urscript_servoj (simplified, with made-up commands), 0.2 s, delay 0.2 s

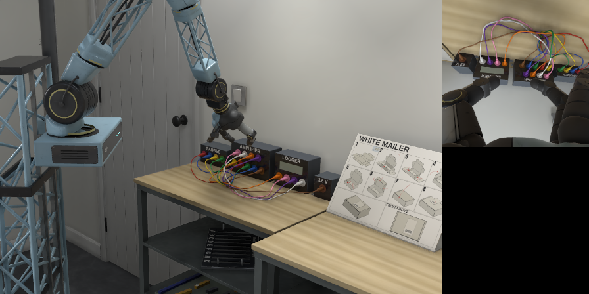R joints 8 30 31 133 -32 -12 -93, 603 288 214, 38 48 -79, -78 62 0, 60, tips 0 -43 167, 30 123 159, 0 41 169, -30 124 157. Torso joints 657. Base. Camera 548 -1797 757, -1 97 -26, 100 1 1
servoj([0.1373, 0.5160, 0.5460, 2.3189, -0.5499, -0.2123, -1.6255])
rq_move(154)
set_thumb([0.000, -0.043, 0.167])
set_index([0.030, 0.123, 0.159])
set_middle([0.000, 0.041, 0.169])
set_ring([-0.030, 0.124, 0.157])
set_torso([0.657])
set_base([0.000, 0.000, 0.0000])

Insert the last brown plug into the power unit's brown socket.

halt
